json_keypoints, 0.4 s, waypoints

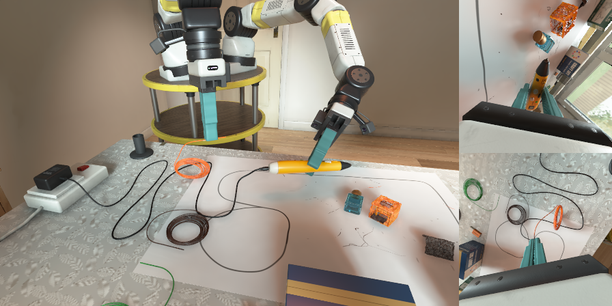R 732 -309 159, 12 -5 -99, -98 17 -12, 1. L 828 -113 69, 33 -80 -51, 55 -27 79, 31. Camera 1189 -504 368, -79 41 -46, 48 88 -4
{"right": {"points": [717.9, -303.2, 277.8, 742.0, -310.6, 160.0, 721.9, -307.1, 157.4]}, "left": {"points": [789.1, -17.5, 129.9, 842.5, -120.2, 89.3, 814.3, -106.2, 49.0]}}

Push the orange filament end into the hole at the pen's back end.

{"right": {"points": [751.4, -273.5, 232.5, 762.1, -278.6, 112.6, 743.7, -270.5, 112.4]}, "left": {"points": [789.2, -17.4, 129.7, 834.0, -116.0, 77.0, 822.9, -110.6, 61.3]}}
